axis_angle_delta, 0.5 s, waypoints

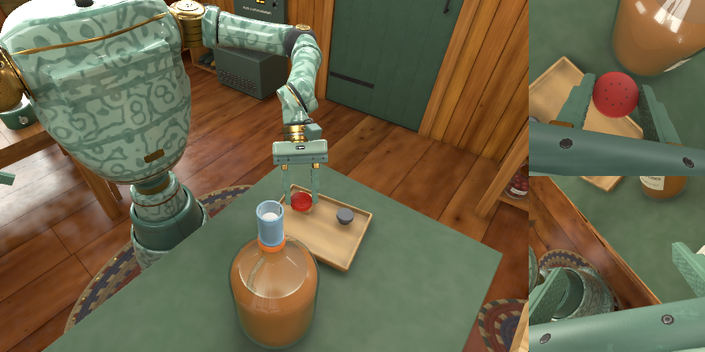R 363 -311 320, 26 71 -66, 92 -39 -4, 110. L 592 143 175, 50 -42 -76, -64 -77 0, 46. Base. Camera 895 -192 662, -57 45 -68, 66 75 -5

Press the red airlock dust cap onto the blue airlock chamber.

right position: 0.0 0.0 0.0
left position: 3.4 -9.5 17.9; rotation: -0.02 -0.11 -0.99 2.3; gripper: 3.6
base: 0.0 0.0 0.0
